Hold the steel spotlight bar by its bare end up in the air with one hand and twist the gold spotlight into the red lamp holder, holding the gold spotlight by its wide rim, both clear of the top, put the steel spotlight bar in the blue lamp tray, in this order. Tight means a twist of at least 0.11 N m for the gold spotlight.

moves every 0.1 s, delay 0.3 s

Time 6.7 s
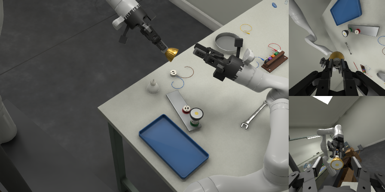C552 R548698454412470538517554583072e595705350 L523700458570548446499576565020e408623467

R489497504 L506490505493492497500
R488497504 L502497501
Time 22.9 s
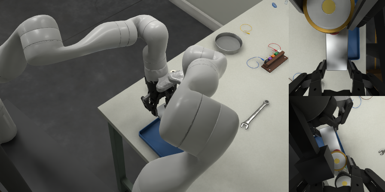C552 R536727408493598520595500532048e526611324 L521742424513598483420500440053e444641402

hold
hold
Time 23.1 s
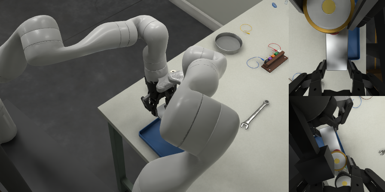C552 R536727408493598520595500532048e526612324 L521743424513598483420500440053e445641402

hold
R500499499
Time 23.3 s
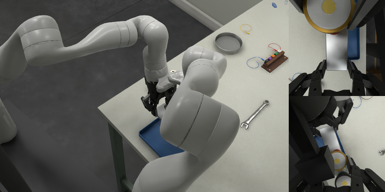C552 R536727408493598520595500532048e526612324 L521743424513598483420500440053e445641402

R500490497
R501479494
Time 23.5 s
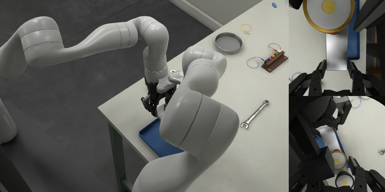C552 R536727408493598520595500531060e526612324 L521743424513598484421500439053e445641402

R502469490
R505463487500500501525
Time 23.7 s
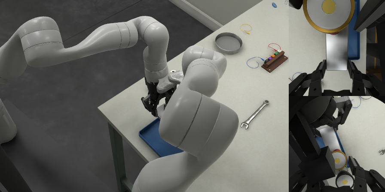C552 R536727408493598520595500531060e526611324 L521743424513598484421500439053e445641401

R508460482
R513462479
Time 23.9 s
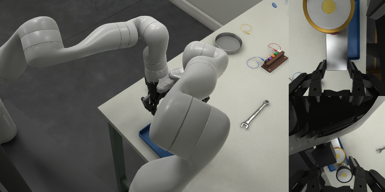C552 R536721406494598520595500531060e522610322 L521743424513598484421500439053e445641402

R513469480
R511477484
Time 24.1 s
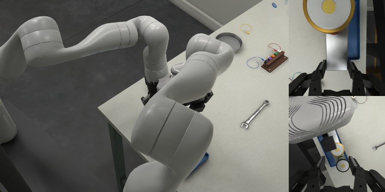C552 R537714404494598521595500531060e515609318 L521743424513598484421500439053e445641402

R506487490
hold
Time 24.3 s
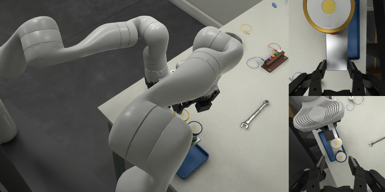C552 R540704398494597521595499531060e508608316 L521743424513598484421500439053e445641402

hold
hold
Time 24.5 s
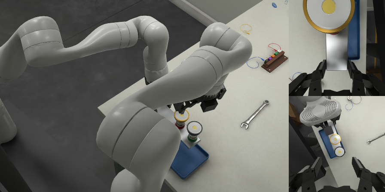C552 R542700395493597521595500531082e503607315 L521743424513598484421500439053e445641402

R500500500
hold
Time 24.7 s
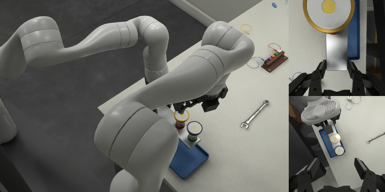C552 R542699395493598521595500531085e503607315 L521743424513598484421500439053e445641402

hold
hold
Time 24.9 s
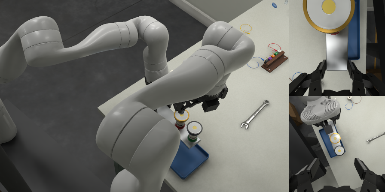C552 R542699395493598521595500531085e503607315 L521743424513598484421500439053e445641402

hold
R500501500
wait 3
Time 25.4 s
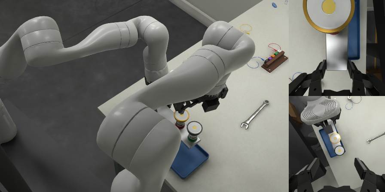C552 R542699395493598521595500531085e504607315 L521743424513598484421500439053e445641402

L498505493
L496511485499498500500
L496519481
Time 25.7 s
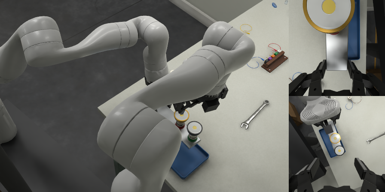C552 R542700395493598521595501531085e504607315 L521743424513598484421500439053e445641402

L496523484500497499500
L496527489499497499500e503509487
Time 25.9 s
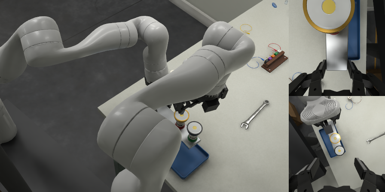C552 R542700395493598521595501531085e504607315 L521744423513598484421500439053e445641401

L498527492499498499500e506510490
L500524498e507509497
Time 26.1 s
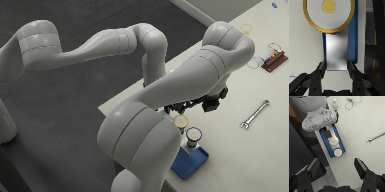C552 R542700395493598521595500531085e504607315 L520748419513598484422500438053e444642398

L500519499e506507500
L500514500e505505501
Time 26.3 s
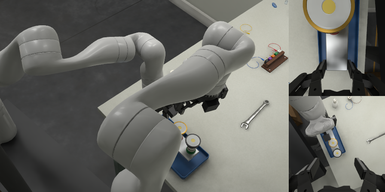C552 R542699395493598521595500531085e504607315 L519754416514598484423500436053e445644395

L500509500e503503501
L499504500e501501501
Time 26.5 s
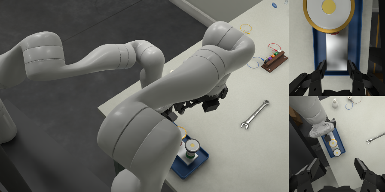C552 R542700395493598521595501531085e504607315 L519759415514598484424500435053e447646394

L499501500e500499502
Le500499501
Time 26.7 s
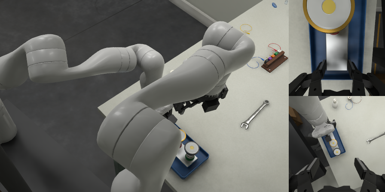C552 R542700395493598521595500531085e504607315 L519763415514598484424500435053e448648394

hold
L501500500500500500515
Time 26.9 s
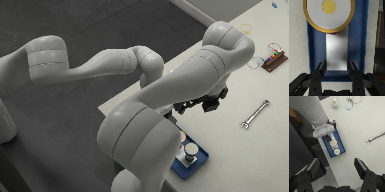C552 R542700395493598521595500531085e504607315 L519764415514598484424500435053e448648394

hold
hold
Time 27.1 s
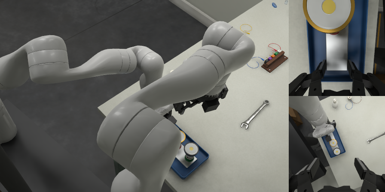C552 R542700395493598521595500531085e504607315 L519764415514598484424500435053e448648394

hold
L499500500
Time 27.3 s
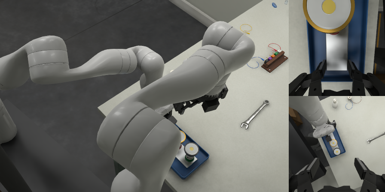C552 R542700395493598521595500531085e504607315 L519764415514598484424500435053e448648394

hold
L500499500
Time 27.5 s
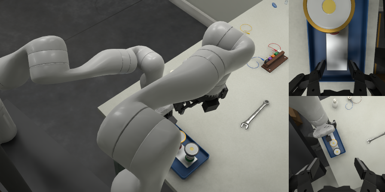C552 R542699395493598521595500531085e504607315 L519764415514598484424500435060e448648394

L499490501
L498479503500500500517
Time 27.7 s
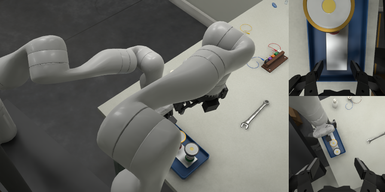C552 R542700395493598521595500531085e504607315 L519764415514598484424500435068e448648394

L497467504
L496462504
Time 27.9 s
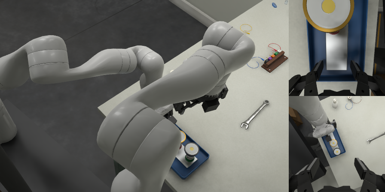C552 R542700395493598521595500531085e504607315 L519764415514598484424500435068e448648394

L496457505
L495457505
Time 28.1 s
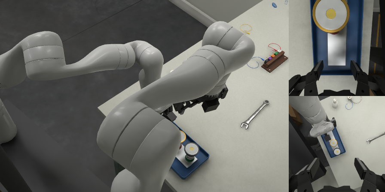C552 R542700395493598521595500531085e504607315 L518758416514598484424500435068e446646394

L496462505
L497471504
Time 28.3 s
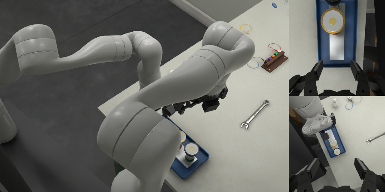C552 R542700395493598521595500531085e504607315 L517749417514598484424500435074e443641395

L498486502
L500495500
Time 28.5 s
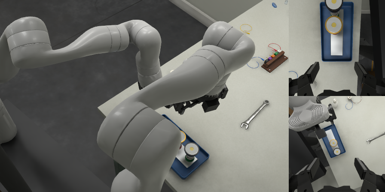C552 R542699395493598521595500531085e504607315 L516739418514598484424500435085e439637397

hold
hold
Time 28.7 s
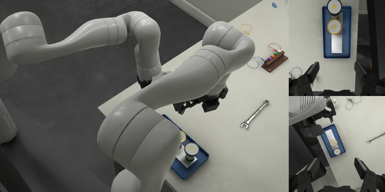C552 R542700395493598521595500531085e504607315 L516734419514598484424500435085e437635398

hold
hold
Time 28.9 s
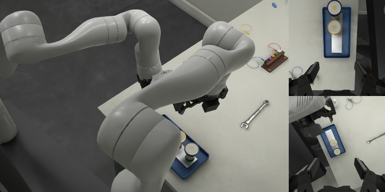C552 R542700395493598521595500531085e504607315 L516733419514598484424500435085e437634398

hold
hold
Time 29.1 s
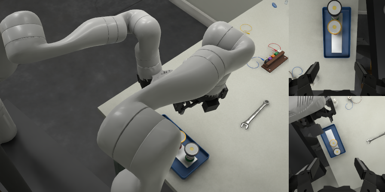C552 R542700395493598521595500531085e504607315 L516733419514598484424500435085e437635398

hold
hold
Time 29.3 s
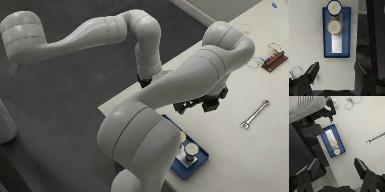C552 R542700395493598521595500531085e504607315 L516733419514598484424500435085e437635398

hold
hold
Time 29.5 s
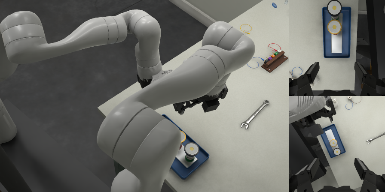C552 R542700395493598521595500531085e504607315 L516733419514598484424500435085e437635398

done
